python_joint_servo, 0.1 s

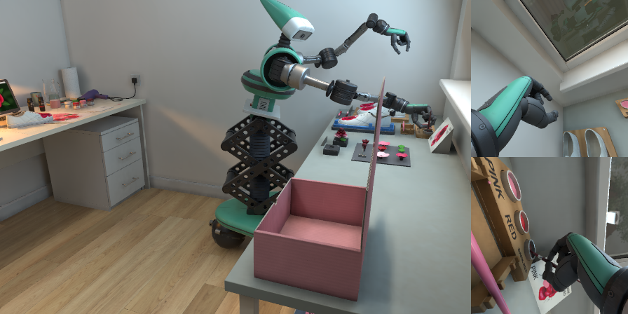R joints 86 25 -89 69 3 -71 53, 753 -223 52, 34 -67 -66, 93 12 36, 0, tips 18 35 107, 19 52 108, 7 44 65, -10 42 58, -22 41 53. L joints 99 25 -48 82 38 -86 37, 699 126 365, 35 0 -94, -94 1 -35, 13, tips 15 -27 124, 15 -67 125, 6 -43 74, -10 -40 66, -21 -39 60. Torso joints 166. Base. Camera 51 -1978 519, -10 94 -34, 99 10 -2
right.servo_j([1.498, 0.443, -1.558, 1.198, 0.057, -1.238, 0.917])
right.gripper.move(0.000)
right.move_thumb(0.018, 0.035, 0.107)
right.move_index(0.019, 0.052, 0.108)
right.move_middle(0.007, 0.044, 0.065)
right.move_ring(-0.010, 0.042, 0.058)
right.move_little(-0.022, 0.041, 0.053)
left.servo_j([1.732, 0.440, -0.840, 1.429, 0.660, -1.497, 0.641])
left.gripper.move(0.013)
left.move_thumb(0.015, -0.027, 0.124)
left.move_index(0.015, -0.067, 0.125)
left.move_middle(0.006, -0.043, 0.074)
left.move_ring(-0.010, -0.040, 0.066)
left.move_little(-0.021, -0.039, 0.060)
torso.move(0.166)
base.move(0.000, 0.000, 0.000)

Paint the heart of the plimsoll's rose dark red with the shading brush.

right.servo_j([1.498, 0.444, -1.559, 1.200, 0.056, -1.239, 0.917])
right.move_thumb(0.019, 0.038, 0.106)
right.move_index(0.019, 0.049, 0.106)
right.move_middle(0.007, 0.044, 0.067)
right.move_ring(-0.010, 0.042, 0.059)
right.move_little(-0.021, 0.041, 0.053)
left.gripper.move(0.014)
left.move_index(0.015, -0.067, 0.126)
left.move_middle(0.006, -0.044, 0.073)
left.move_little(-0.022, -0.039, 0.059)
